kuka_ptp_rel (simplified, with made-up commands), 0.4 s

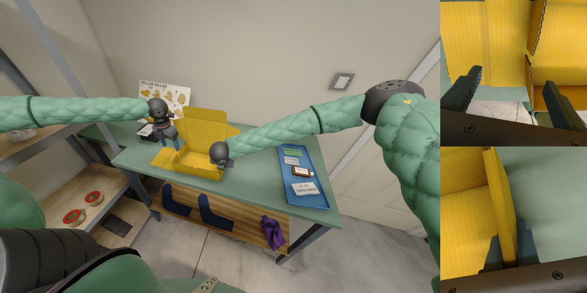R joints 97 8 -118 114 -124 71 -66, 638 161 861, 47 3 -88, 5 -100 0, 10. L joints 110 77 -120 123 89 -76 36, 600 436 951, 0 -5 -100, -15 -99 5, 76. Torso joints 683. Base. Head 17 41. Camera 143 34 1449, 71 22 -67, 29 -96 0

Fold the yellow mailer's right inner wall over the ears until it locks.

R: PTP_REL {A1 1.18, A2 5.99, A3 -2.64, A4 4.32, A5 -2.67, A6 -1.80, A7 -0.47}
R: GRIP(6.8)
L: PTP_REL {A1 -3.37, A2 -1.02, A3 -1.12, A4 -2.23, A5 -1.86, A6 3.68, A7 9.51}
